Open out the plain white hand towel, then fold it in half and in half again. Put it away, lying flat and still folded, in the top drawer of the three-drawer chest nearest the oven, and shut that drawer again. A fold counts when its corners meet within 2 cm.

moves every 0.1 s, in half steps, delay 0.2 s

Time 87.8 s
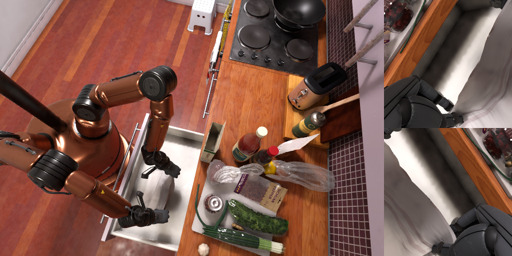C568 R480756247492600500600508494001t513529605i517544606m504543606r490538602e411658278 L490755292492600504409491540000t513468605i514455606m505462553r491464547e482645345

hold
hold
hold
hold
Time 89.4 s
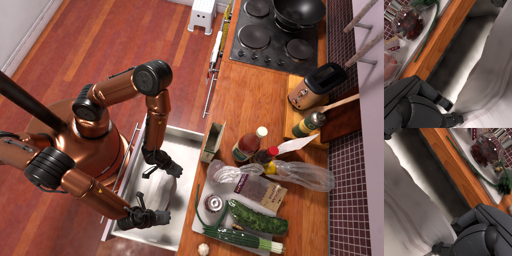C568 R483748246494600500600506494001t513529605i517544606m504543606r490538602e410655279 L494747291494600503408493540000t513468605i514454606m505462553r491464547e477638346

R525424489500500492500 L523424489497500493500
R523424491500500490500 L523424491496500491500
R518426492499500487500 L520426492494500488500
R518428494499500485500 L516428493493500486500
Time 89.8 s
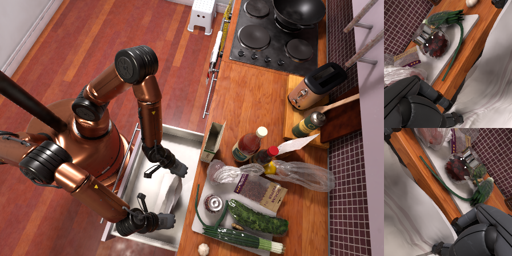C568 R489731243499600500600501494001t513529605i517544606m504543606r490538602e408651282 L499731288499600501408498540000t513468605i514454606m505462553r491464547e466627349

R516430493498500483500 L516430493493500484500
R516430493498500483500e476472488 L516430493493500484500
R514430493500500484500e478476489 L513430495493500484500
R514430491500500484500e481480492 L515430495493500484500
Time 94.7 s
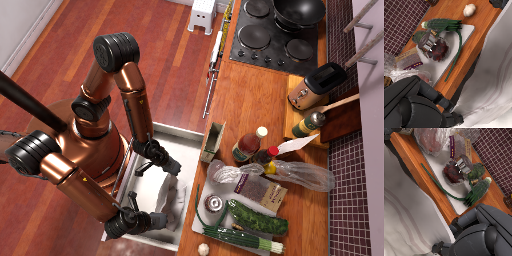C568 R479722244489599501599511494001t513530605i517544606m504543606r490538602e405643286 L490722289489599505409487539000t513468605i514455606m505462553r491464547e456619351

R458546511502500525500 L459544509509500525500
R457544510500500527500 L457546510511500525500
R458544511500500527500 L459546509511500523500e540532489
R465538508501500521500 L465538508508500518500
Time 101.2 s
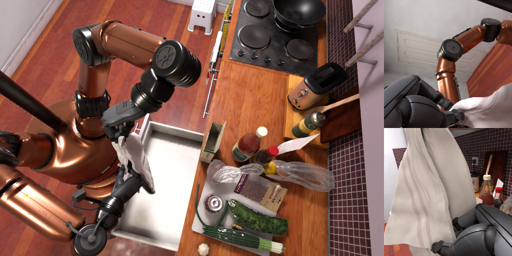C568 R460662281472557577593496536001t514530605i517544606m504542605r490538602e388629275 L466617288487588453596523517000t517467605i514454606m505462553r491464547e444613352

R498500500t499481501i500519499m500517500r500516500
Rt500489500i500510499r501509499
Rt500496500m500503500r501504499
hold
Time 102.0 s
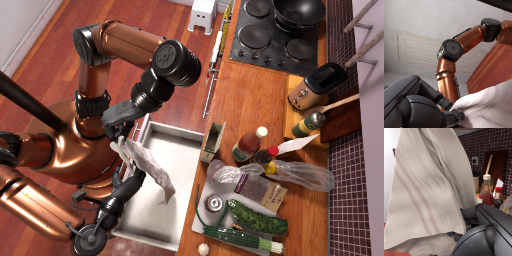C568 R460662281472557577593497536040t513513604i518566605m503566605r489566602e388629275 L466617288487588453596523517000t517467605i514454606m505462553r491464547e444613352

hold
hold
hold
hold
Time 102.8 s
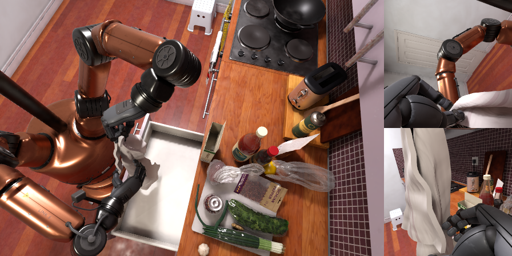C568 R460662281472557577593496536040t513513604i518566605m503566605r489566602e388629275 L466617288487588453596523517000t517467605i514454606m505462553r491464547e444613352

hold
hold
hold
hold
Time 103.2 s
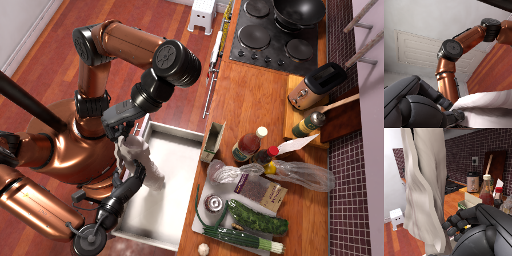C568 R460662281472557577593496536040t513513604i518566605m503566605r489566602e388629275 L466617288487588453596523517000t517467605i514454606m505462553r491464547e444613352

hold
hold
hold
hold
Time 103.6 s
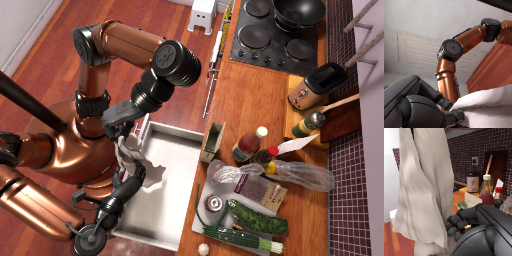C568 R460662281472557577593497536040t513513604i518566605m503566605r489566602e388629275 L466617288487588453596523517000t517467605i514454606m505462553r491464547e444613352

hold
hold
hold
hold
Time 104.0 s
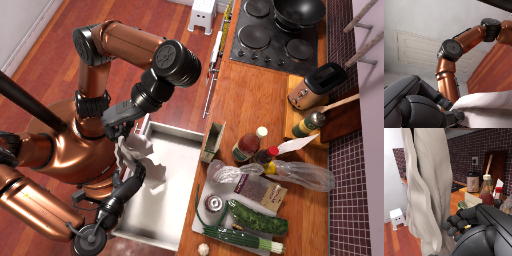C568 R460662281472557577593497536040t513513604i518566605m503566605r489566602e388629275 L466617288487588453596523517000t517467605i514454606m505462553r491464547e444613352

hold
hold
hold
hold
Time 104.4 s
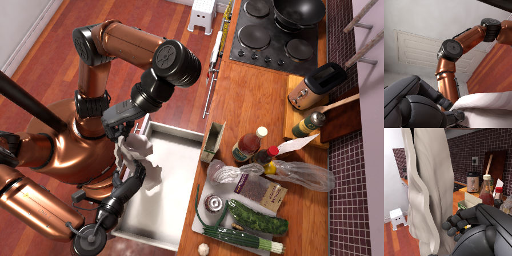C568 R460662281472557577593497536040t513513604i518566605m503566605r489566602e388629275 L466617288487588453596523517000t517467605i514454606m505462553r491464547e444613352

hold
hold
hold
hold
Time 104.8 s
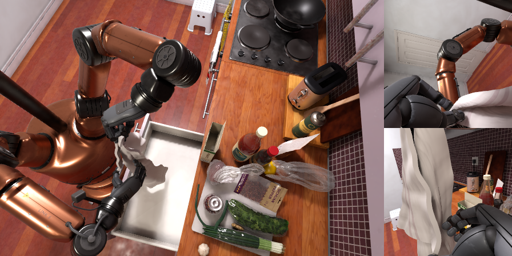C568 R460662281472557577593497536040t513513604i518566605m503566605r489566602e388629275 L466617288487588453596523517000t517467605i514454606m505462553r491464547e444613352

hold
hold
hold
hold
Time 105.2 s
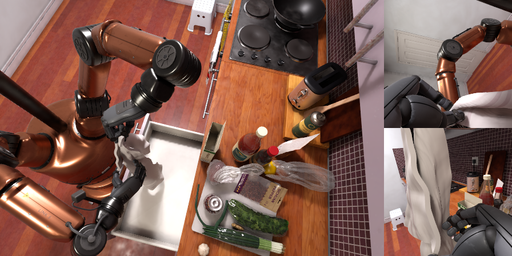C568 R460662281472557577593497536040t513513604i518566605m503566605r489566602e388629275 L466617288487588453596523517000t517467605i514454606m505462553r491464547e444613352

hold
hold
hold
hold
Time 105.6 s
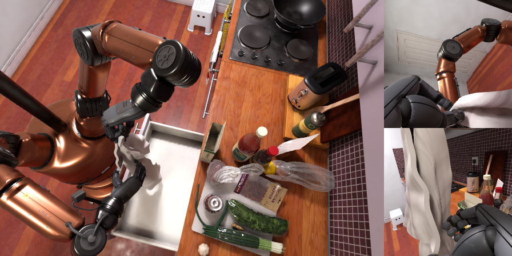C568 R460662281472557577593497536040t513513604i518566605m503566605r489566602e388629275 L466617288487588453596523517000t517467605i514454606m505462553r491464547e444613352

hold
hold
hold
hold
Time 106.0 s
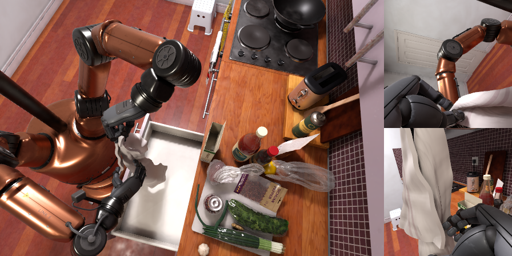C568 R460662281472557577593497536040t513513604i518566605m503566605r489566602e388629275 L466617288487588453596523517000t517467605i514454606m505462553r491464547e444613352

hold
hold
hold
hold
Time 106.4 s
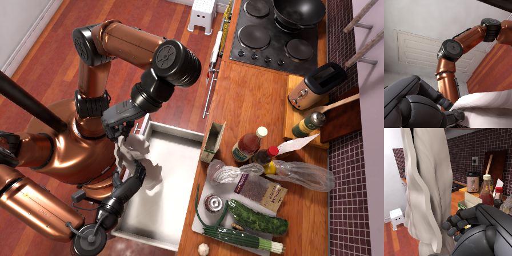C568 R460662281472557577593497536040t513513604i518566605m503566605r489566602e388629275 L466617288487588453596523517000t517467605i514454606m505462553r491464547e444613352

hold
hold
hold
hold
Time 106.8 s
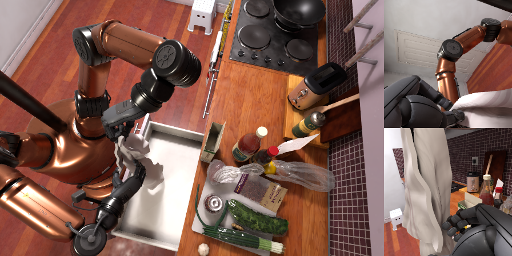C568 R460662281472557577593496536040t513513604i518566605m503566605r489566602e388629275 L466617288487588453596523517000t517467605i514454606m505462553r491464547e444613352

hold
hold
hold
hold
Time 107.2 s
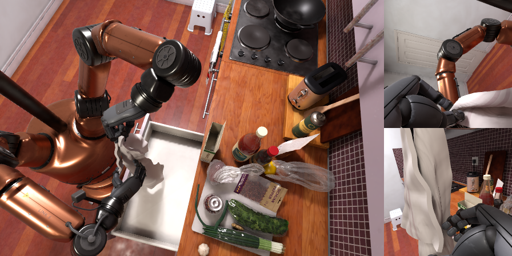C568 R460662281472557577593496536040t513513604i518566605m503566605r489566602e388629275 L466617288487588453596523517000t517467605i514454606m505462553r491464547e444613352

hold
hold
hold
hold
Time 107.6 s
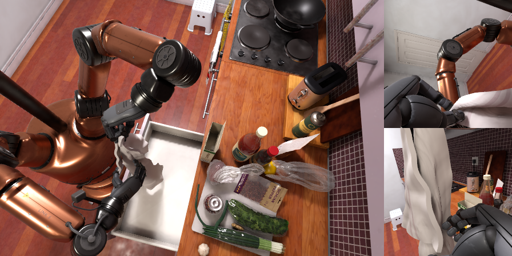C568 R460662281472557577593497536040t513513604i518566605m503566605r489566602e388629275 L466617288487588453596523517000t517467605i514454606m505462553r491464547e444613352

hold
hold
hold
hold
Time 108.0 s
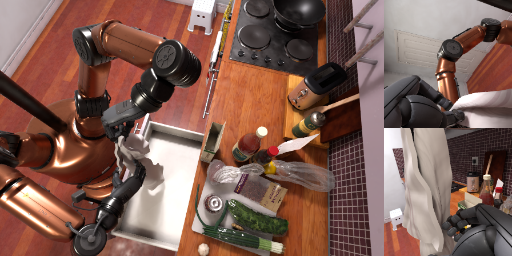C568 R460662281472557577593497536040t513513604i518566605m503566605r489566602e388629275 L466617288487588453596523517000t517467605i514454606m505462553r491464547e444613352

hold
hold
hold
hold
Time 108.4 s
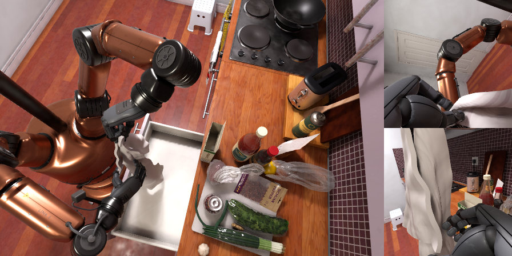C568 R460662281472557577593497536040t513513604i518566605m503566605r489566602e388629275 L466617288487588453596523517000t517467605i514454606m505462553r491464547e444613352

hold
R498498510500512500500t500505500i500495500m500495500r500495500
R494498517500524500500
R491496522500528500500t500501500i500498500m500499500r500495500
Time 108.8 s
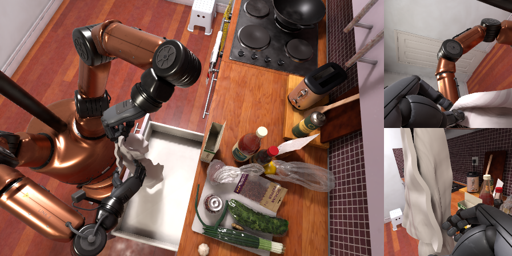C568 R460662281473557577594497535040t513513604i518566605m503566605r489566602e388629275 L466617288487588453596523517000t517467605i514454606m505462553r491464547e444613352

R491496522500528500500t500507499i500498500m500499499r500495500
R493496521498528500500t501513498i500494499m500497499
R492498519498526500500t501517496i500491499m500495499
R493498511500516500500t501514496i500492498m500495499r500498500
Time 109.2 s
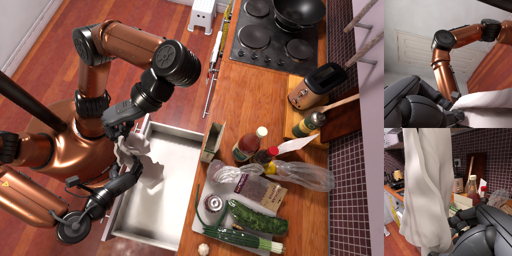C568 R459661285490557582599496515030t513519604i518561605m503562605r489559602e378621280 L466617288487588453596523517000t517467605i514454606m505462553r491464547e444613352

Rt500505499i500496500m500496500r500496500
R502500500t500498501i500499500r500496500
Rt499495502i500501501
Rr500497500
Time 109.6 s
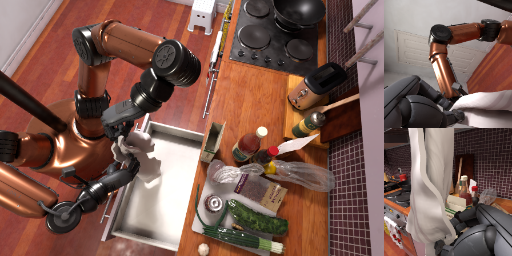C568 R459661287498557582600496505009t514533601i518553604m503557604r489556602e372617283 L466617288487588453596523517000t517467605i514454606m505462553r491464547e444613352

Rt500496502
Rt500497501i500501500r500498500
hold
Rt500498501m500500501
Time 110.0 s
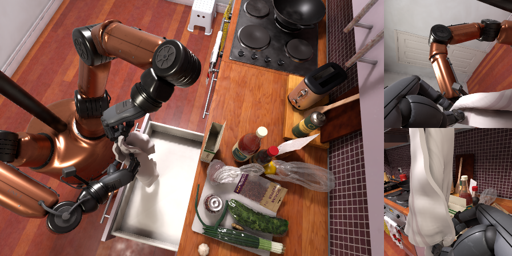C568 R459661287498557582600496505015t513527603i518554605m503555604r489552602e372617283 L466617288487588453596523517000t517467605i514454606m505462553r491464547e444613352

Ri500501501
hold
Rm500499500r500499500
Rt500501500i500499500r500498500
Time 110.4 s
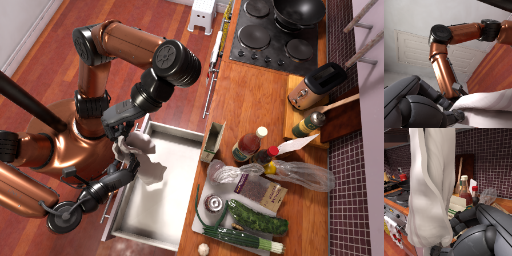C568 R459661287498557582600496505018t513525604i518555605m503556605r489551602e372617283 L466617288487588453596523517000t517467605i514454606m505462553r491464547e444613352

Rm500499500
Rm500499500
Ri500499500
hold
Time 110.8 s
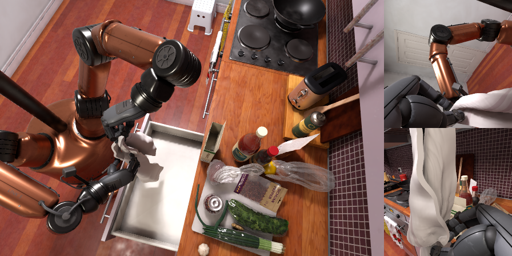C568 R459661287498557582600496505017t513525604i518555605m503555605r489549602e372617283 L466617288487588453596523517000t517467605i514454606m505462553r491464547e444613352

Rr500499500
Rm500499500
hold
Ri500499500
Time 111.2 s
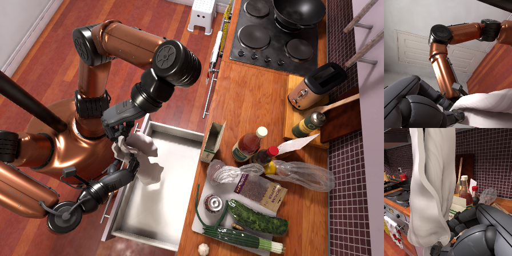C568 R459661287498557582600496505016t513526604i518554605m503554605r489549602e372617283 L466617288487588453596523517000t517467605i514454606m505462553r491464547e444613352

Rt500501500
hold
hold
Rr500499500
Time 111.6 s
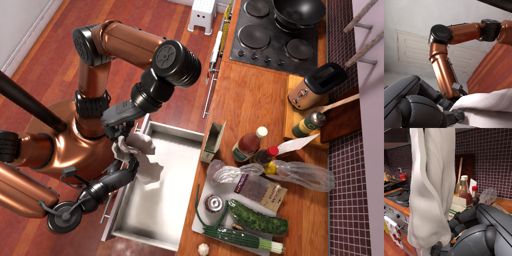C568 R459661287498557582600496505015t513526604i518554605m503553605r489548602e372617283 L466617288487588453596523517000t517467605i514454606m505462553r491464547e444613352

Rm500499500
hold
Ri500499500
Rt500501500
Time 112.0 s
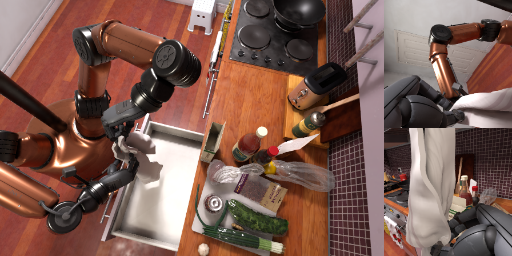C568 R459661287498557582600496505014t513526604i518554605m503553605r489548602e372617283 L466617288487588453596523517000t517467605i514454606m505462553r491464547e444613352

hold
hold
Rr500499500
Rm500499500
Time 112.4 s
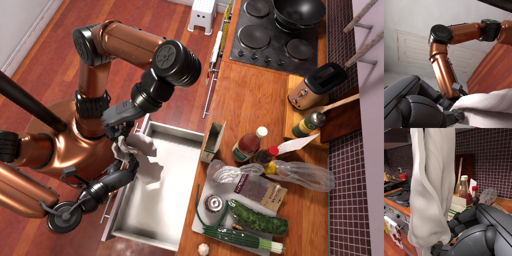C568 R459661287498557582600496505013t513527604i518553605m503552605r489547602e372617283 L466617288487588453596523517000t517467605i514454606m505462553r491464547e444613352

hold
Ri500499500
Rt499501500
hold
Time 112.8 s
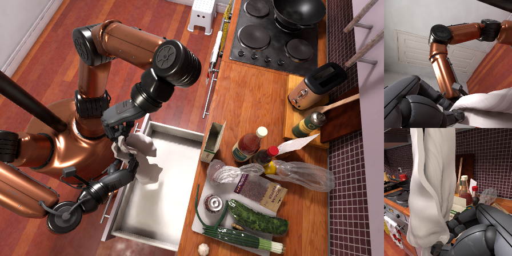C568 R459661287498557582600496505012t513527604i518553605m503551605r489547602e372617283 L466617288487588453596523517000t517467605i514454606m505462553r491464547e444613352

hold
Rt500501500r500499500
Rm500499500
Ri500499500
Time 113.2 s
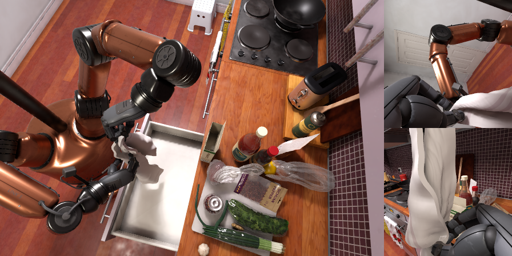C568 R459661287498557582600496505011t512528604i518552605m503551605r489546602e372617283 L466617288487588453596523517000t517467605i514454606m505462553r491464547e444613352

hold
hold
Rt500501500
hold
Rr500499500
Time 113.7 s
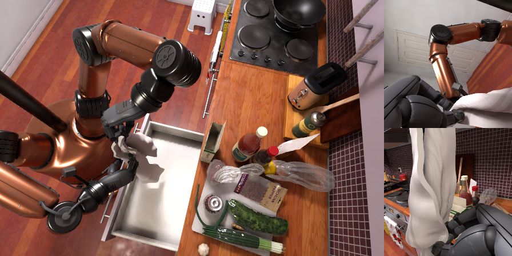C568 R459661287498557582600496505009t513529604i518551605m504550605r489546602e372617283 L466617288487588453596523517000t517467605i514454606m505462553r491464547e444613352

Ri500499500m500499500
hold
hold
Rt500501500
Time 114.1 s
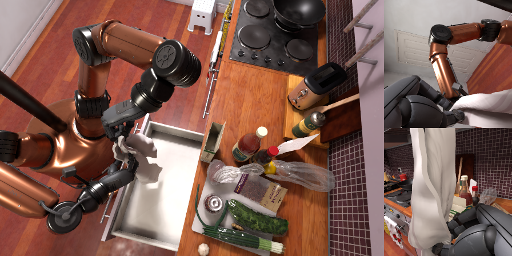C568 R459661287498557582600496505008t513530604i518551605m504550605r489545602e372617283 L466617288487588453596523517000t517467605i514454606m505462553r491464547e444613352

hold
Rr500499500
Ri500499500m500499500
hold
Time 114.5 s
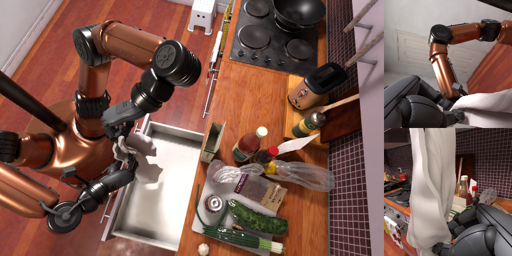C568 R459661287498557582600496505007t513530604i518550605m504549605r489545602e372617283 L466617288487588453596523517000t517467605i514454606m505462553r491464547e444613352

hold
hold
R499496506t500501500
R498494510t500505499i500497499m500498500
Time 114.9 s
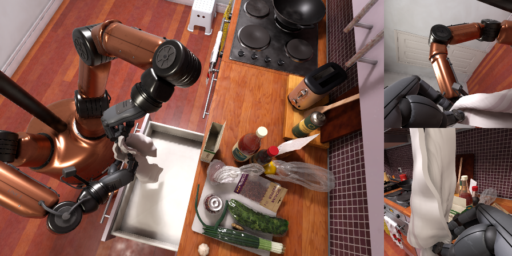C568 R459661287498557582600496505006t513530604i518549605m504549605r489544602e372617283 L466617288487588453596523517000t517467605i514454606m505462553r491464547e444613352

R498494508t501511497i500494498m500497499
R499498504t502516494i499491497m500495498r500499500
Rt502513494i499492497
Rm500497499r500498500
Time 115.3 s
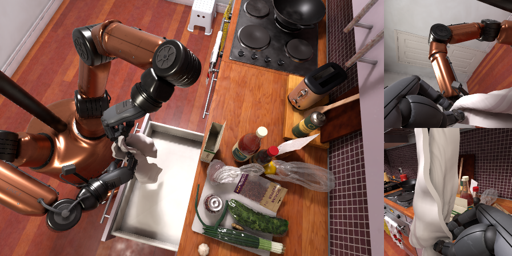C568 R459660289498557582600496505000t513535604i518547605m504547605r489544602e372616284 L466617288487588453596523517000t517467605i514454606m505462553r491464547e444613352

hold
Rt502509496
hold
hold
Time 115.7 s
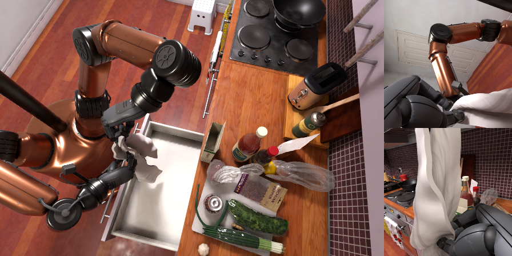C568 R459660289498557582600496505000t513540602i517546604m503544604r489542602e372616284 L466617288487588453596523517000t517467605i514454606m505462553r491464547e444613352

hold
hold
hold
hold
